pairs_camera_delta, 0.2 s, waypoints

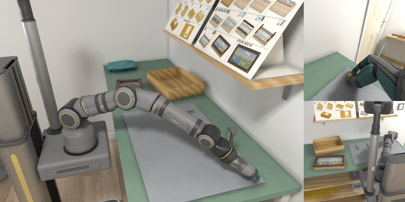R 348 259 813, 53 59 61, 48 39 -79, 2, tips 14 28 104, 13 49 105, 5 37 56. Base. Camera 631, -3 -89 -45

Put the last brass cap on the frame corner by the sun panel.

position x=-1 y=-51 z=-21 rotation rx=+0.0 ry=+0.1 rz=-0.2 grip=-2 thumb thumb_x=+0 thumb_y=+8 thumb_z=-3 index index_x=+1 index_y=-7 index_z=-2 middle middle_x=+0 middle_y=+1 middle_z=-3 | base forward=+0 left=+0 turn_left=+0.0
